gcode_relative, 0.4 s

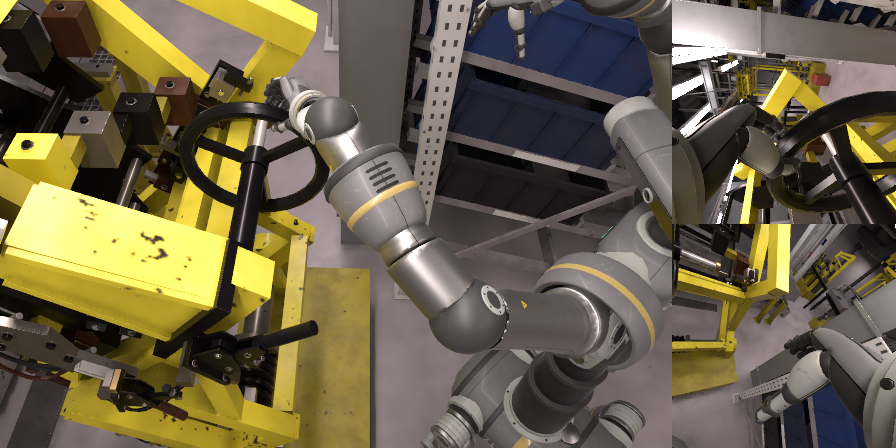R 431 29 1608, 0 0 -100, 100 0 0, 81, tips 13 -10 103, 18 89 104, 3 90 105, -11 90 102, -24 88 86. L 598 383 1550, 65 29 -70, -60 76 -24, 25, tips 13 -19 105, 18 -56 106, 4 -57 105, -10 -57 102, -23 -61 92. Camera 9 786 2166, 46 -41 -79, -68 -73 -1

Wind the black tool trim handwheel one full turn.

T2 G91 G1 X3.8 Y3.7 Z2.4 A-1.0 B1.4 C0.3 S6.9
T2 M100 (thumb) 1.9 -19.5 -7.1
T2 M100 (index) -0.8 9.7 -3.5
T2 M100 (middle) 0.0 4.5 -1.9
T2 M100 (ring) -0.1 2.5 -0.6
T2 M100 (little) 0.0 7.6 0.0
